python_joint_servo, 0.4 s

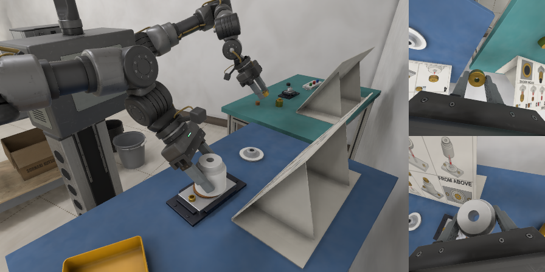R joints 104 25 -97 109 -69 -25 -24, 619 -107 159, 61 18 -77, 28 -96 0, 71. L joints 126 57 -122 126 -74 -23 151, 537 420 167, 58 19 -79, -1 97 23, 35. Torso joints 691. Base. Camera 842 -474 510, -48 72 -50, 84 54 -3
right.servo_j([1.819, 0.428, -1.700, 1.906, -1.209, -0.434, -0.416])
right.gripper.move(0.071)
left.servo_j([2.195, 1.003, -2.127, 2.202, -1.295, -0.398, 2.635])
left.gripper.move(0.035)
torso.move(0.691)
base.move(0.000, 0.000, 0.000)

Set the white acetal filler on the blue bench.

right.servo_j([1.729, 0.512, -1.762, 1.759, -1.099, -0.496, -0.542])
right.gripper.move(0.061)
left.servo_j([2.195, 1.003, -2.127, 2.203, -1.295, -0.400, 2.636])
left.gripper.move(0.000)
